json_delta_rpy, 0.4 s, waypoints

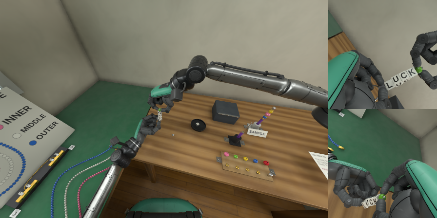R 454 18 952, -2 3 -100, 42 91 2, 2, tips 17 33 107, 18 57 109, 7 44 64, -10 42 57, -22 41 52. L 452 12 892, 26 -95 19, -97 -26 1, 0, tips 18 -37 106, 19 -56 108, 7 -44 67, -10 -42 60, -22 -41 54. Base. Head 0 38. Camera 147 0 1282, 69 0 -72, 0 -100 0

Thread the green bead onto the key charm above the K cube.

{"right": {"position": {"x": -0.1, "y": 0.0, "z": -0.2}, "grip": 0.14, "thumb": {"thumb_x": 0.0, "thumb_y": -9.2, "thumb_z": 0.9}, "index": {"index_x": -0.9, "index_y": 11.6, "index_z": -0.5}, "middle": {"middle_x": 0.0, "middle_y": -1.0, "middle_z": 4.0}, "ring": {"ring_x": 0.0, "ring_y": -1.0, "ring_z": 2.0}, "little": {"little_x": 0.0, "little_y": -1.0, "little_z": 2.0}}, "left": {"position": {"x": 0.0, "y": 0.0, "z": 0.2}, "thumb": {"thumb_x": 0.0, "thumb_y": -2.9, "thumb_z": -1.4}, "index": {"index_x": 0.4, "index_y": 2.8, "index_z": -1.4}, "middle": {"middle_x": -0.1, "middle_y": -0.1, "middle_z": -0.4}, "ring": {"ring_x": 0.0, "ring_y": 0.0, "ring_z": 0.1}, "little": {"little_x": 0.4, "little_y": 0.0, "little_z": 0.0}}}
